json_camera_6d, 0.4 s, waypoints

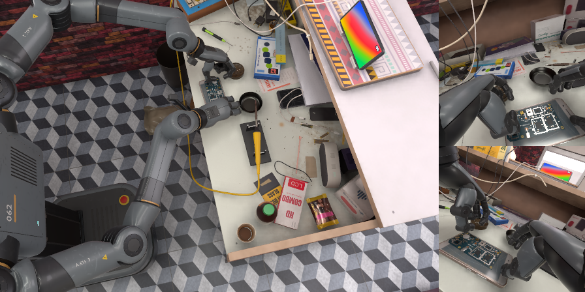R 12 -124 1105, 22 -4 98, 89 -39 -21, 44, tips 17 16 124, 26 77 125, 6 77 125, -15 77 121. L 1 -230 1142, 10 65 75, -91 37 -19, 11, tips 17 -28 108, 26 -65 109, 6 -44 75, -13 -40 67. Camera 1033, -1 -34 -94
{"right": {"position": [0.012, -0.124, 1.105], "rotation": [-0.391, -0.919, 0.048, 0.894, -0.392, -0.215], "gripper": 0.044, "thumb": [0.017, 0.016, 0.124], "index": [0.026, 0.077, 0.125], "middle": [0.006, 0.077, 0.125], "ring": [-0.015, 0.077, 0.121]}, "left": {"position": [0.001, -0.230, 1.142], "rotation": [0.399, 0.663, -0.633, -0.911, 0.366, -0.192], "gripper": 0.011, "thumb": [0.017, -0.028, 0.108], "index": [0.026, -0.065, 0.109], "middle": [0.006, -0.044, 0.075], "ring": [-0.013, -0.040, 0.067]}}

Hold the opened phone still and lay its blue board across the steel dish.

{"right": {"position": [0.012, -0.124, 1.107], "rotation": [-0.391, -0.919, 0.049, 0.894, -0.392, -0.216], "gripper": 0.049, "thumb": [0.016, 0.012, 0.124], "index": [0.026, 0.078, 0.125], "middle": [0.006, 0.077, 0.125], "ring": [-0.016, 0.077, 0.121]}, "left": {"position": [-0.025, -0.206, 1.140], "rotation": [0.363, 0.674, -0.643, -0.927, 0.328, -0.180], "gripper": 0.034, "thumb": [0.017, -0.012, 0.112], "index": [0.027, -0.081, 0.113], "middle": [0.006, -0.044, 0.075], "ring": [-0.014, -0.040, 0.067]}}
